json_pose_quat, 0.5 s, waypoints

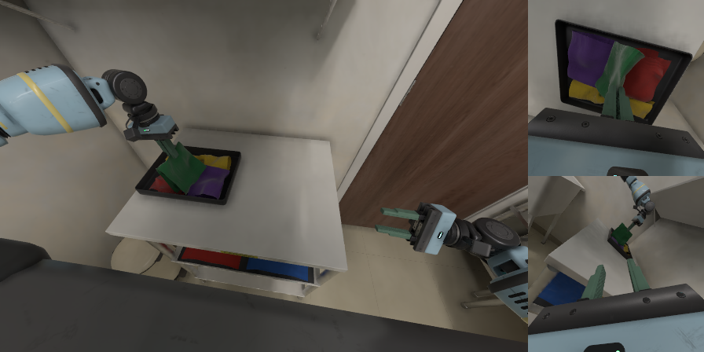R 419 -258 109, 9 99 -6, 51 1 86, 39. L 549 362 135, 0 -15 -99, 0 99 -15, 3. Base. Head 8 50. Camera 176 11 519, 64 9 -76, 15 -99 0
{"right": {"position": [0.419, -0.258, 0.109], "rotation": [0.148, -0.223, -0.694, -0.669], "gripper": 0.039}, "left": {"position": [0.549, 0.362, 0.135], "rotation": [0.002, 0.002, 0.997, -0.076], "gripper": 0.003}, "base": [0.000, 0.000, 0.000], "head": [0.146, 0.867]}

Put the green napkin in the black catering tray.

{"left": {"position": [0.549, 0.427, 0.081], "rotation": [0.002, 0.004, 0.982, -0.191], "gripper": 0.000}}
